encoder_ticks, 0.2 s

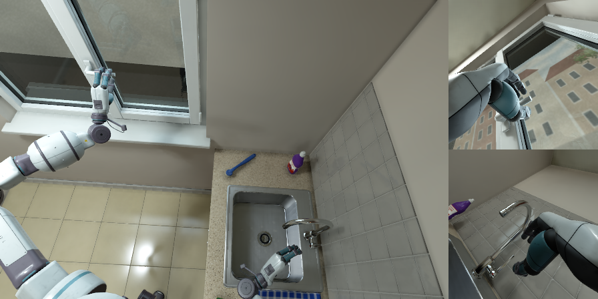R joints 108 81 -118 135 -36 -93 94, 624 -466 347, 69 -60 -40, 50 -1 87, 70, tips 22 13 154, 30 104 154, 5 103 155. L joints -15 110 33 101 -35 -64 126, 825 599 727, 90 43 0, -1 1 -100, 35, tips 22 -30 154, 30 -86 155, 6 -86 154. Torso joints 482. Camera 343 -168 1541, 45 17 -88, 47 -88 7
3275,2964,708,3580,1642,986,3122,70,22,13,154,30,104,154,5,103,155,1872,3300,2429,3198,1649,1325,3478,35,22,-30,154,30,-86,155,6,-86,154,482

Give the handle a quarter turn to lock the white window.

3274,2964,707,3581,1641,985,3122,70,22,13,154,30,104,154,5,103,155,1867,3306,2430,3188,1651,1328,3484,35,22,-30,154,30,-86,155,6,-86,154,482
